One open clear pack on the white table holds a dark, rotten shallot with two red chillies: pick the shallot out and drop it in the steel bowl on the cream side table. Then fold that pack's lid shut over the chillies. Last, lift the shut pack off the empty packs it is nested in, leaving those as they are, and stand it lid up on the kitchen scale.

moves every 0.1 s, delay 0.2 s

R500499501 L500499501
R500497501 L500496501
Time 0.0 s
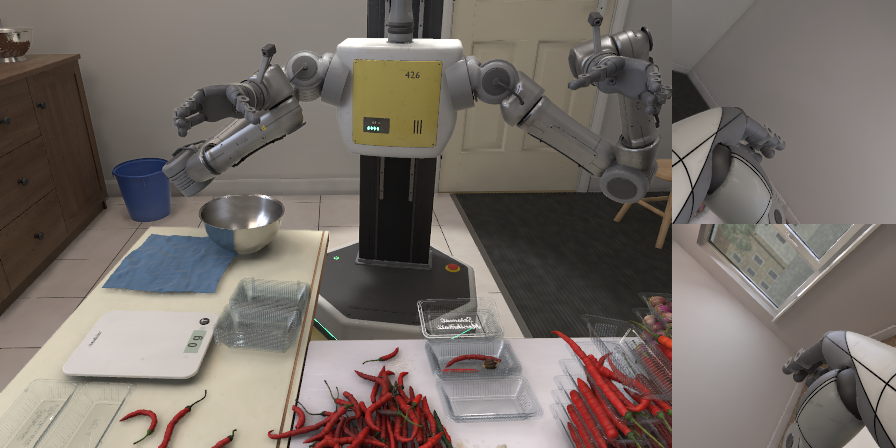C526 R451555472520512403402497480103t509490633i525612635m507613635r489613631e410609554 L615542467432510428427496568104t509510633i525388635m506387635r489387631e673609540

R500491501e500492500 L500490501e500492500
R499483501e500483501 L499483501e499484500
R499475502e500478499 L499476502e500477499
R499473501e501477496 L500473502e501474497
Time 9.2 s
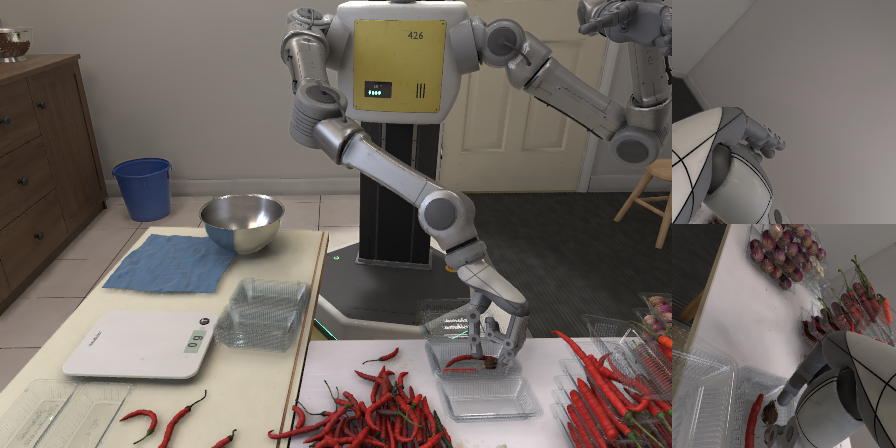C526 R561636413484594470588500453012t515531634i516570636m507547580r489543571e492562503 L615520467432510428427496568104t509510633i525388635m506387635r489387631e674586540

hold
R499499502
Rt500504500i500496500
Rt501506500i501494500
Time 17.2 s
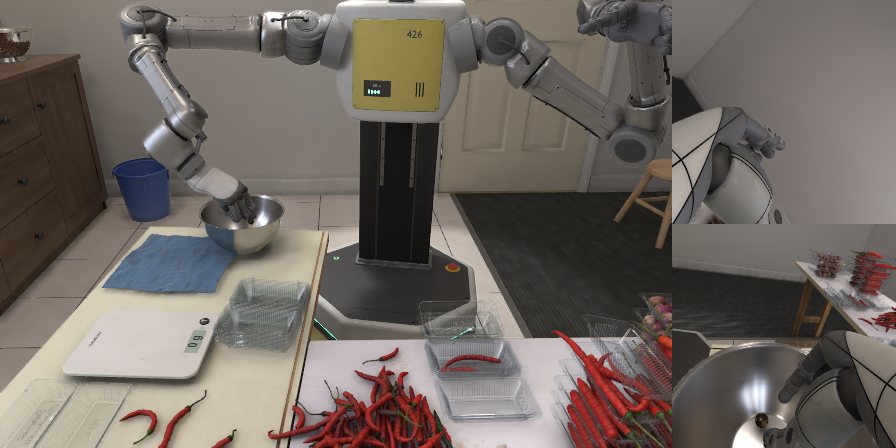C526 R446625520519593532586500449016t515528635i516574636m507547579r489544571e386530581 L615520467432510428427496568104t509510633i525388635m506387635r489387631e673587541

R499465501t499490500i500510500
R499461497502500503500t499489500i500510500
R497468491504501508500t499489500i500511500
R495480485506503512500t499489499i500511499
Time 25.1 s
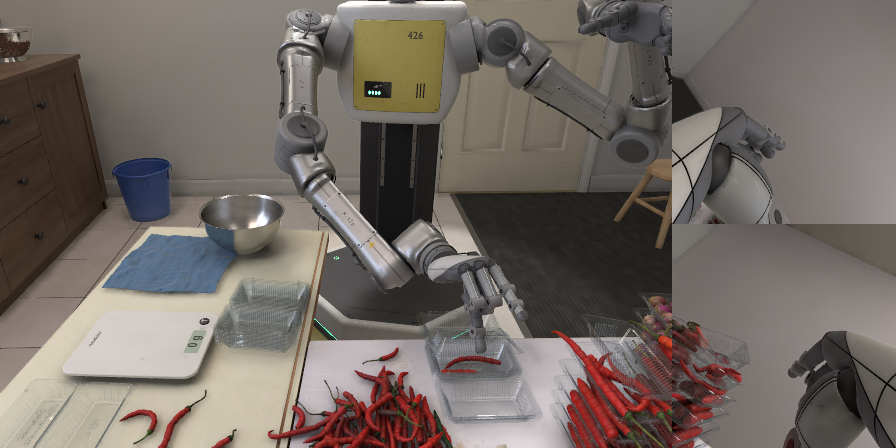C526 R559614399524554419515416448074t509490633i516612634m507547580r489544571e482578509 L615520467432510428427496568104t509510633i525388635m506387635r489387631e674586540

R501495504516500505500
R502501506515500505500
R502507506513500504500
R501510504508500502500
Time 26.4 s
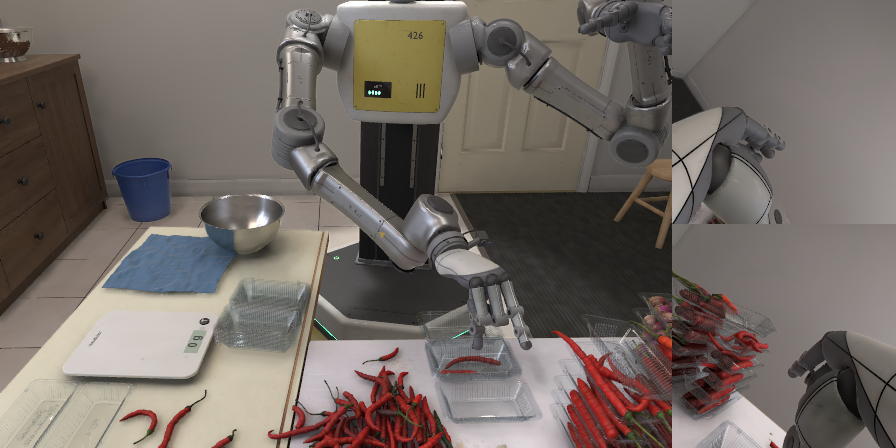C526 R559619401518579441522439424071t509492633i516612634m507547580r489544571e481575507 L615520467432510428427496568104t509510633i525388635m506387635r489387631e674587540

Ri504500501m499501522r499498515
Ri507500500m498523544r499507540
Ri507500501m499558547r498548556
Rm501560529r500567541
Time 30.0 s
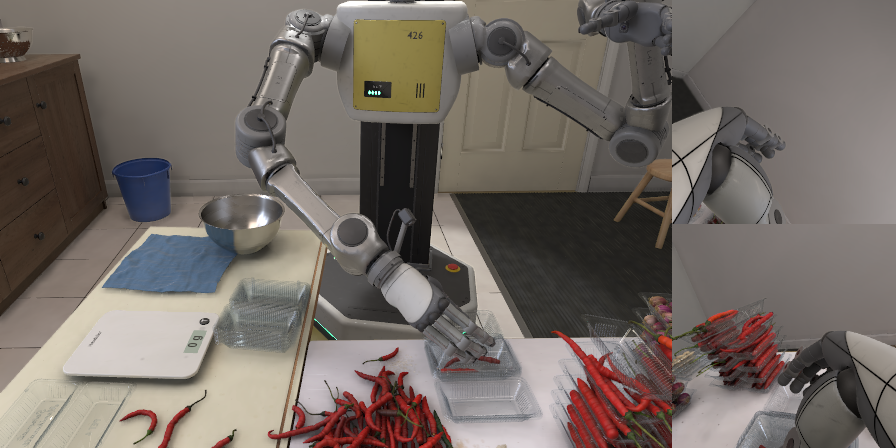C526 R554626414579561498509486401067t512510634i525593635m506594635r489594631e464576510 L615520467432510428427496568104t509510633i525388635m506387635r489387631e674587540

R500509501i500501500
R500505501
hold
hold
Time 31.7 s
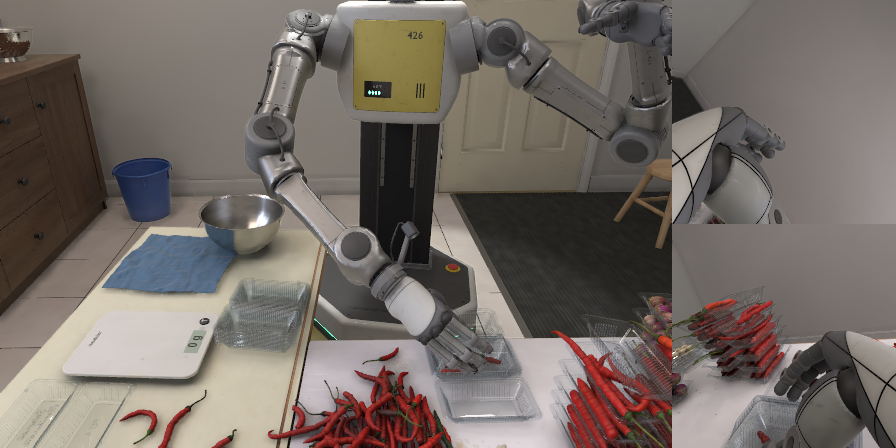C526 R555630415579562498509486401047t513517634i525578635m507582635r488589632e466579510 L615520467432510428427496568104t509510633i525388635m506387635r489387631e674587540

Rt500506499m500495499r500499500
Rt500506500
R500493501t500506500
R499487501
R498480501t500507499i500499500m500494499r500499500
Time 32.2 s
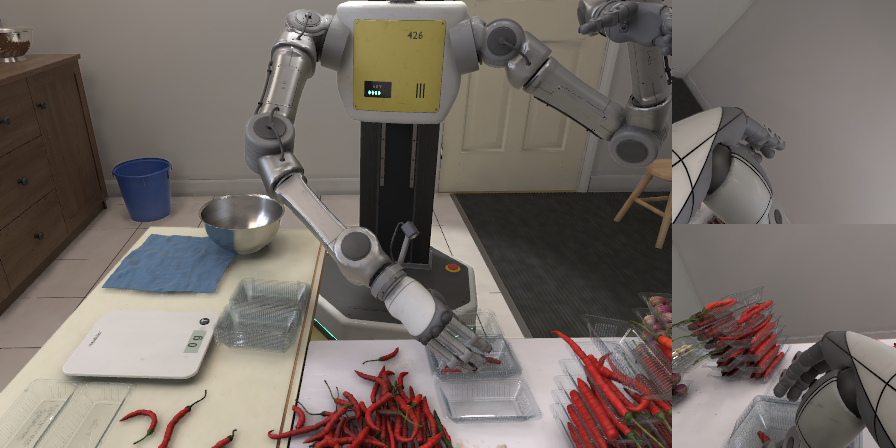C526 R555630415579562499509486401045t513517634i525576635m507582635r489586631e466579510 L615520467432510428427496568104t509510633i525388635m506387635r489387631e674587540

R497475502
R490467501500501500500
R483463501500503500500
R472463502500506500500
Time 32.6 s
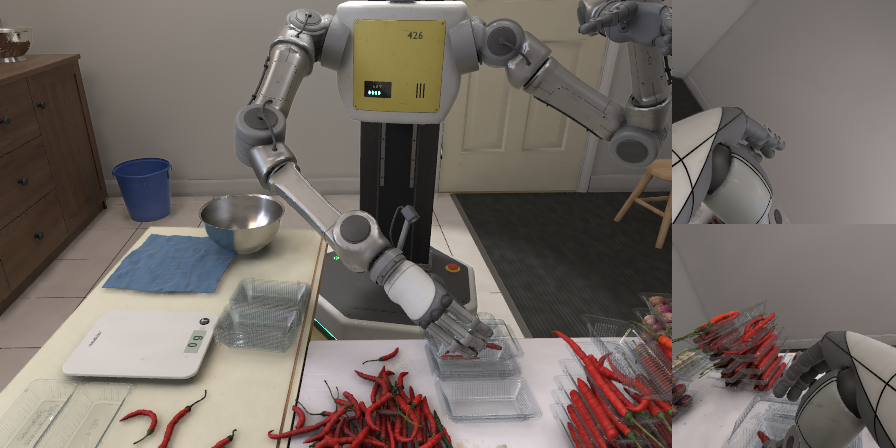C526 R554621415579562498508486401045t513518634i525575635m507582635r489586631e462574509 L615520467432510428427496568104t509510633i525388635m506387635r489387631e674587540

R462468505500509499500t500507499m500493499e461484507
R453480507500511499500t500507499e459496515
R448492508500513500500t500507499
R447498509501513500500t500507500
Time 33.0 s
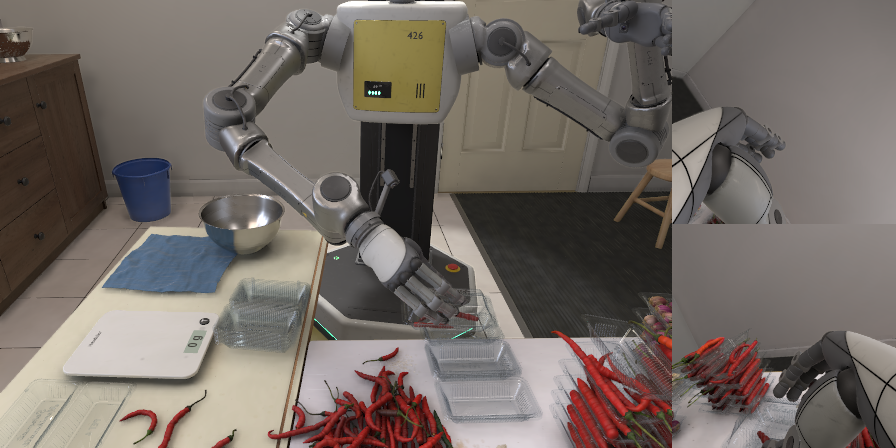C526 R538607415578561487495486401044t513518634i525575635m507582636r489586631e442565512 L615520467432510428427496568104t509510633i525388635m506387635r489387631e674587540

R447500508500513499500t500507500
R447500508500514499500t500507499
R447501508500514500500t500507499m499494499e472508525
R447499508500513500500t500507499e473504524
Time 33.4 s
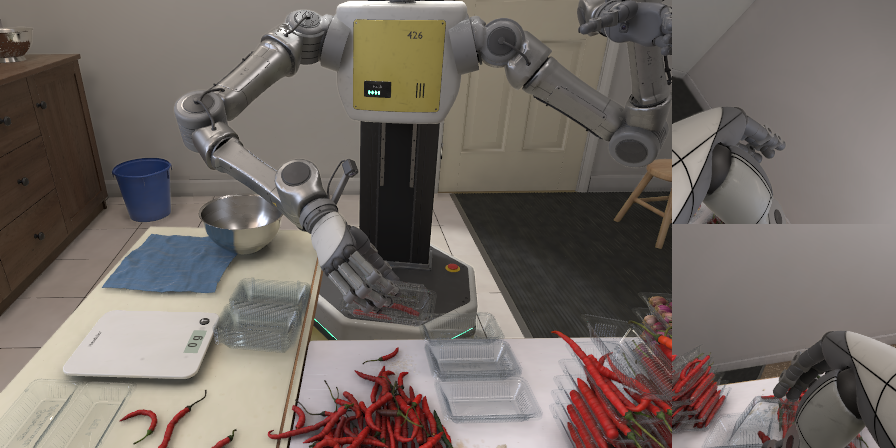C526 R518606418575561474478487403045t513517634i525575635m507582636r489586631e431569521 L615520467432510428427496568104t509510633i525388635m506387635r489387631e674587540

R447499508500513500500e475505525
R447500509500514500500t500507499e478505524
R448500508500514500500t500507499e480503523
R448500508500514500500t500507499e481502523
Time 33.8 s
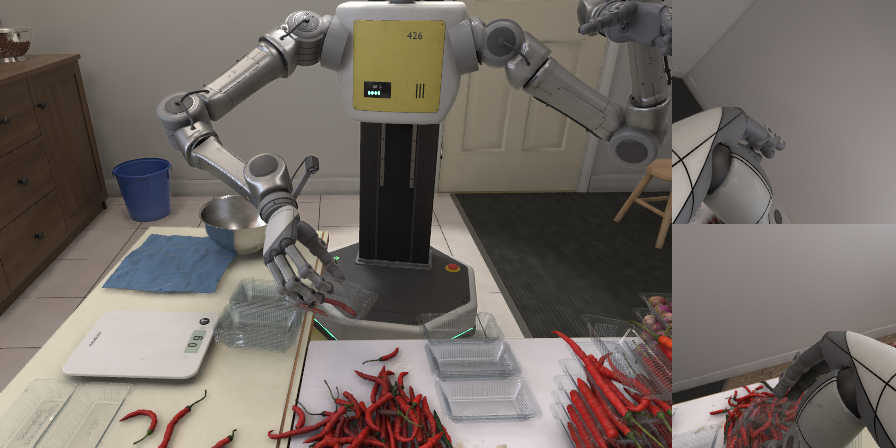C526 R492606421566562458456486411044t513518634i525575635m506582636r489586631e416572534 L615520467432510428427496568104t509510633i525388635m506387635r489387631e674587540

R448499508500514500500t500507499e483502522
R448499508500514500500t499507499e484501522
R448500508500514500500t499507499e486500520
R447499507500514500500t499507499e487499519
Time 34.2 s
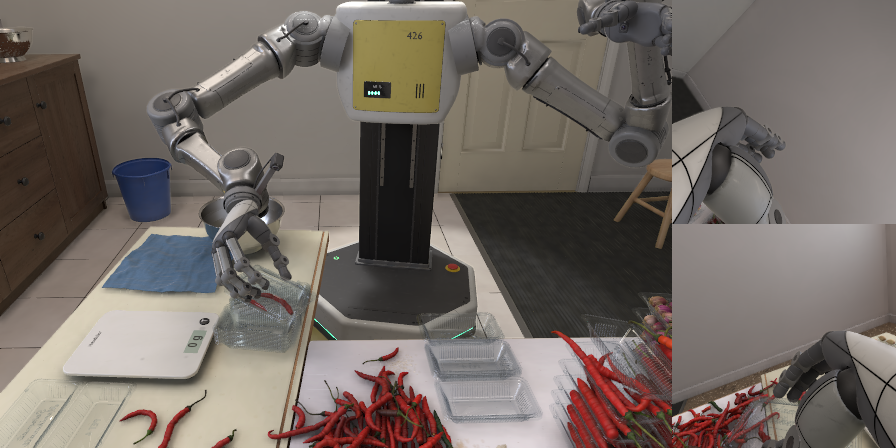C526 R472606423558562446441487421044t513518634i525575635m506582636r489586631e410573542 L615520467432510428427496568104t509510633i525388635m506387635r489387631e674587540

R448499507500514500500t499507499e488499519
R448500508500514500500t499507499e490499516
R449500507500513500500t499506499e491498515
R449504507500512500500t499506499m501493498e493501514
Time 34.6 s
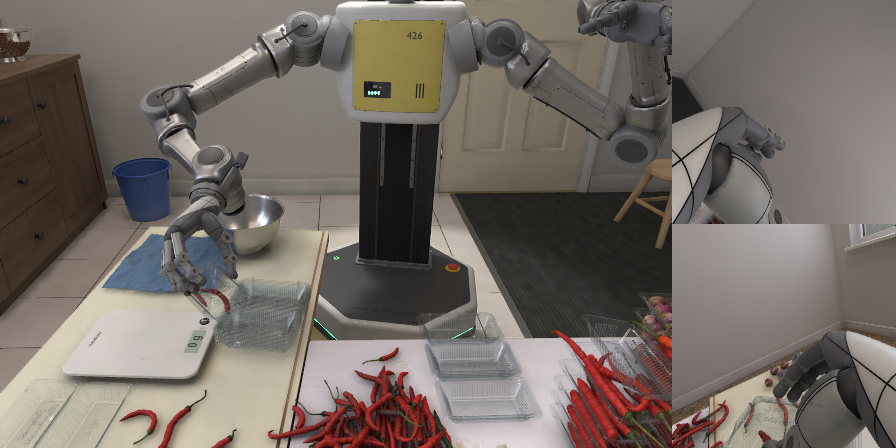C526 R449606426546562436426487434044t513518634i525575635m506582636r489586631e404572551 L615520467432510428427496568104t509510633i525388635m506387635r489387631e674587540

R451511507500511500500t499507499e495504513 L500499501
R455523506500508500500t499507499i500499500e498510512
R462531505499504501500t499507499e503517511
R471533504t499507499e508526510
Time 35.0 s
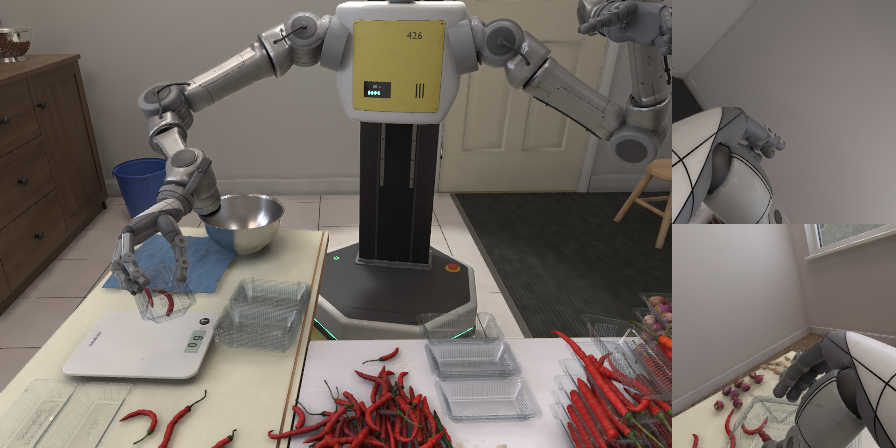C526 R425611429534562429415487448045t513517634i525575635m507582636r489586631e400573559 L615520467432510428427496568104t509510633i525388635m506387635r489387631e674587540

R479530503500501500500t499508499e511527508
R488524502t499508499
R495517501t499508499
R500512501t499507499
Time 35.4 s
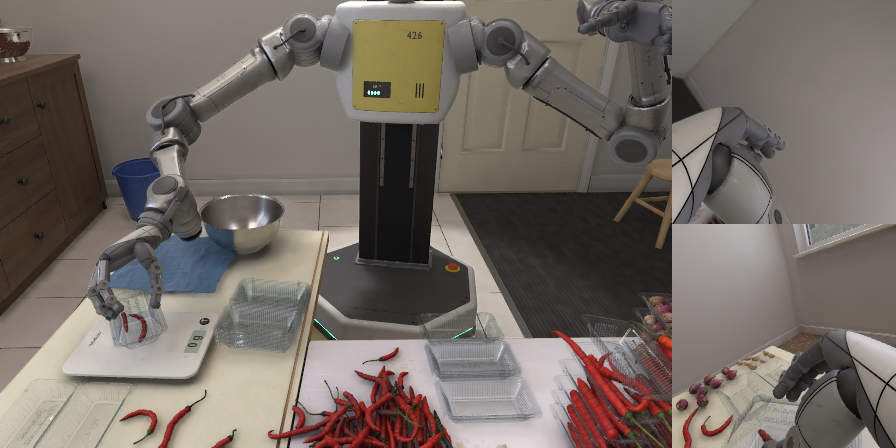C526 R416623430533562429415487450044t513517634i525574634m507582636r489586631e402581563 L615520467432510428427496568104t509510633i525388635m506387635r489387631e674587540

R500508501t499507499
R501504501t499508499
Rt499508499
Rt499508499
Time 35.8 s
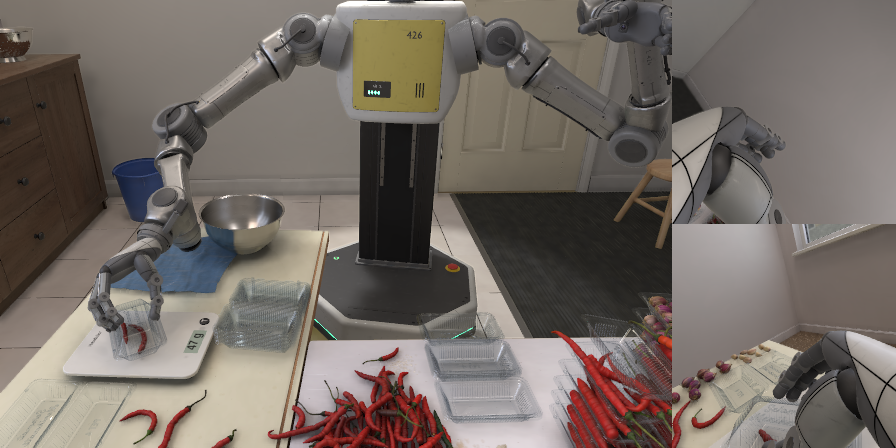C526 R415628430532562428414487450044t513517634i525574634m507582636r489586631e405586563 L615520467432510428427496568104t509510633i525388635m506387635r489387631e673587540

Rt499508499
Rt499506500m499495499
Rt500502500m500498500
Rt500499500m500501500r500501500
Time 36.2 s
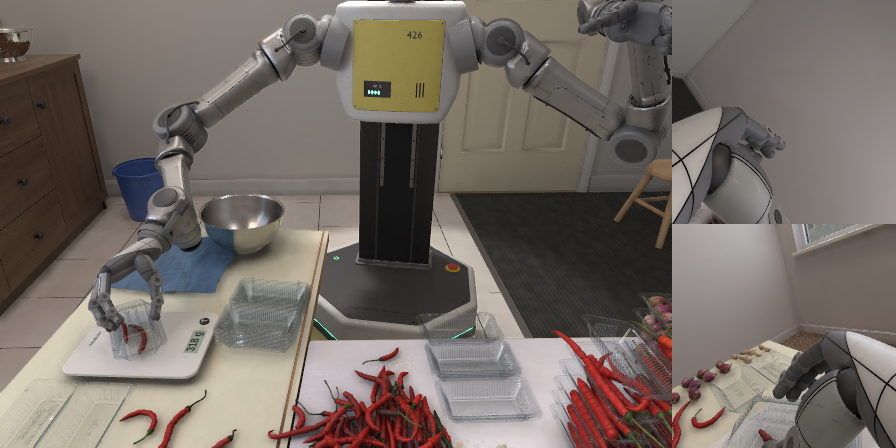C526 R415628430532562428414487450044t513517634i525574634m507582636r489586631e405586563 L615520467432510428427496568104t509510633i525388635m506387635r489387631e673587540

Ri500501500
Rt500499500i500502500m500501500r500502500
Rt500499500i500502500m500501500r500502500
Rt500497500i500504500m500503500r500504500
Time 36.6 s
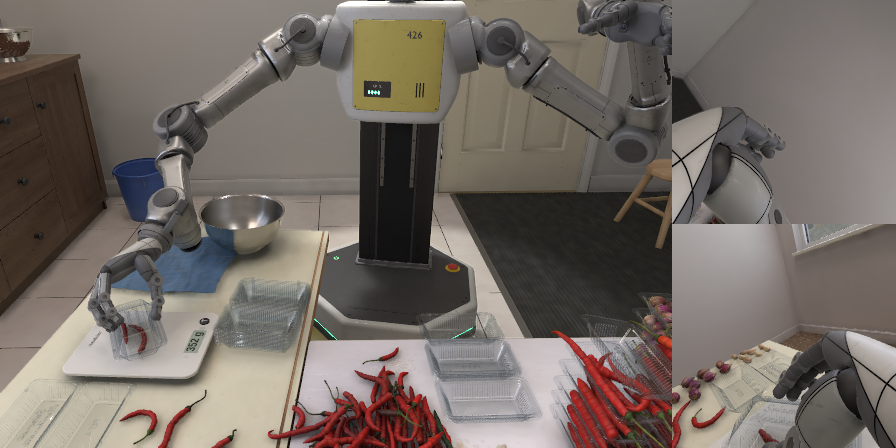C526 R416628430532562428414487450047t513516634i525575635m507583636r490587631e405586563 L615520467432510428427496568104t509510633i525388635m506387635r489387631e673587540

Rt499493500i500509501m500508500r499508500
Rt498490500i500515501m499509500r499513500
Rt498490500i500515501m499510500r499512500
Rt499491500i500514500m499509500r500510500
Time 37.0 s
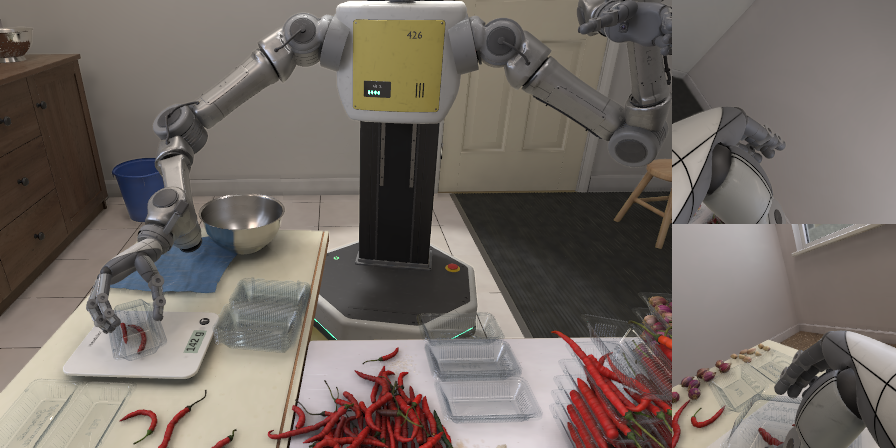C526 R416628430532562428414487450058t512511634i525583635m507589636r489593631e405586563 L615520467432510428427496568104t509510633i525388635m506387635r489387631e673587540

Rt499495500r500504500
Rt500499500
Rr500499500
R500498501r500498500
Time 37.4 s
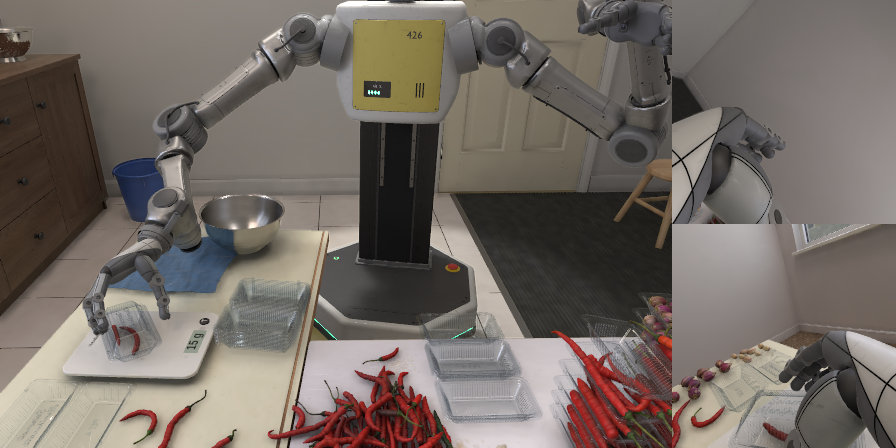C526 R416628430532562428414487450082t510501634i525599636m506599636r489604631e405586563 L615520467432510428427496568104t509510633i525388635m506387635r489387631e673587540

R500492501t500501500r500497500
R500485501r500497500
R499476502
R498470505e486477502
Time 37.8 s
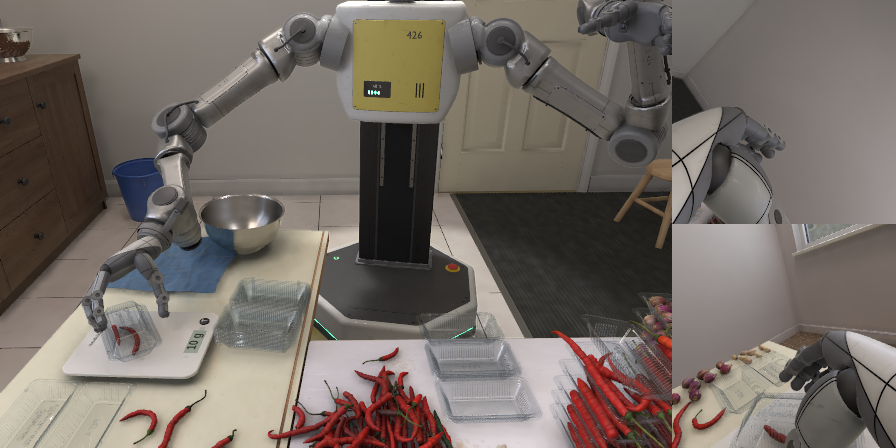C526 R415625430532562428414487450081t511502634i525599636m506599636r489601631e404584563 L615520467432510428427496568104t509510633i525388635m506387635r489387631e673587540

R494463514e480469510
R490459522
R488459526
R489462525
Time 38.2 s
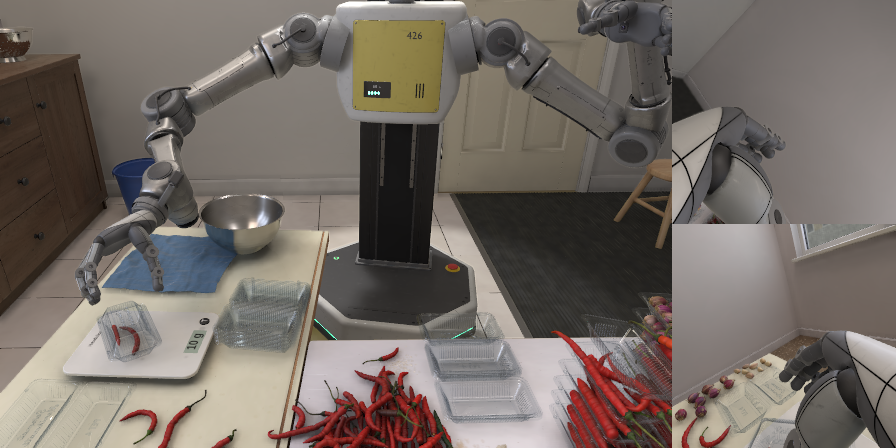C526 R413611435532562428414487450081t511502634i525599636m506599636r489601631e396573568 L615520467432510428427496568104t509510633i525388635m506387635r489387631e674587540

R492472519
R495482512
R498491505e497491502
Re499495499
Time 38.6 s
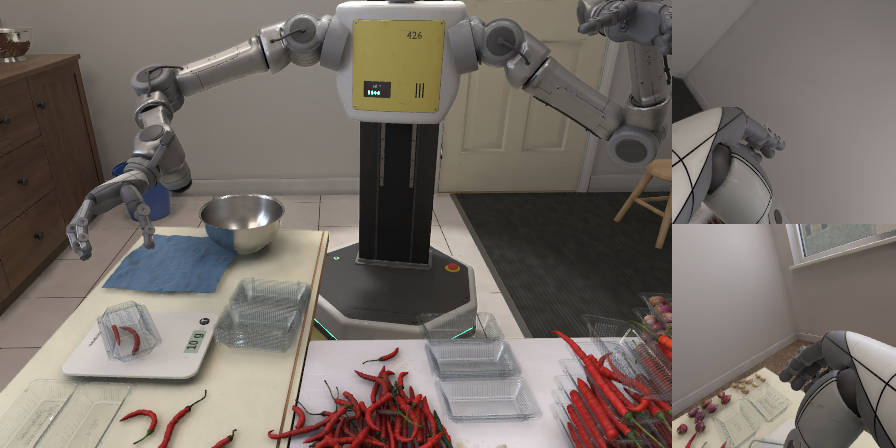C526 R410599443532562428414487450081t511502634i525599636m506600636r489601631e391563576 L615520467432510428427496568104t509510633i525388635m506387635r489387631e674587540

hold
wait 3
R501500501
hold
R501499501
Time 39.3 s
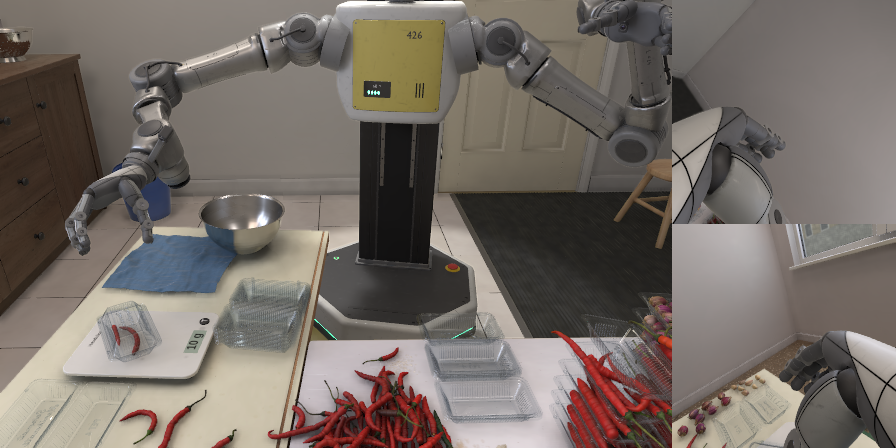C526 R409598443532562428414487450081t511502634i525599636m506600636r489601631e390561576 L615520467432510428427496568104t509510633i525388635m506387635r489387631e673587540

hold
hold
hold
hold
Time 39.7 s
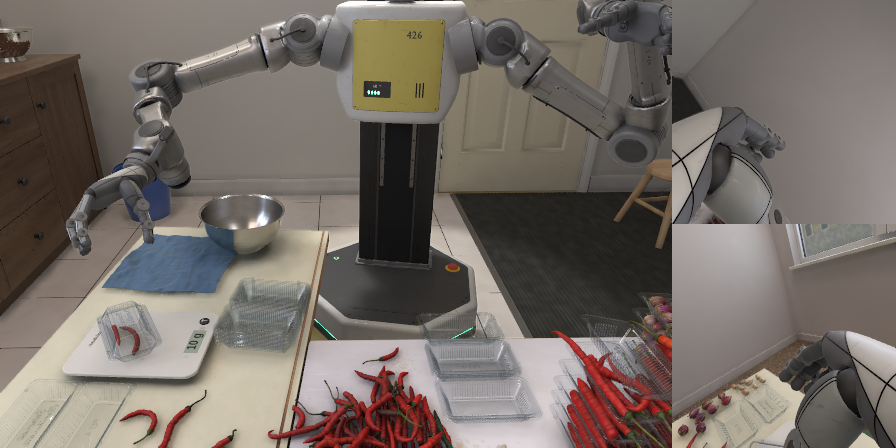C526 R410598443532562428414487450081t511502634i525599636m506600636r489601631e390562576 L615520467432510428427496568104t509510633i525388635m506387635r489387631e673587540

hold
hold
hold
hold
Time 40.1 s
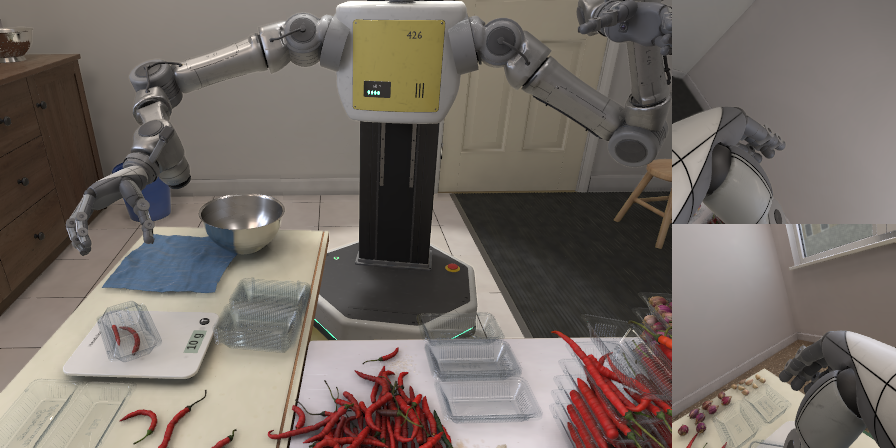C526 R410598443532562428414487450081t511502634i525599636m506600636r489601631e390562576 L615520467432510428427496568104t509510633i525388635m506387635r489387631e673587540

done
